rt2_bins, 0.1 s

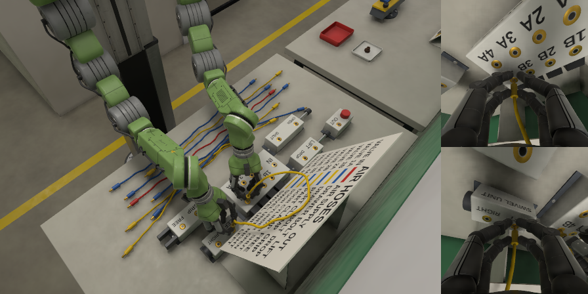R 686 -197 81, 41 15 -90, -42 91 -4, 4, tips 18 -10 147, 18 10 147, -18 12 147, -18 -12 147. L 656 -78 81, 33 -19 -92, 58 81 4, 4, tips 18 10 146, 18 -10 147, -18 -12 147, -18 12 147. Base. Camera 903 -415 939, -41 38 -83, 69 72 -1

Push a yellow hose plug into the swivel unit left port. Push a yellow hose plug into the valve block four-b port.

0 128 128 127 128 128 128 247 128 128 128 128 128 128 128 127 128 128 128 127 128 128 127 128 128 128 247 128 128 128 128 128 128 128 128 128 128 127 127 128 128 128
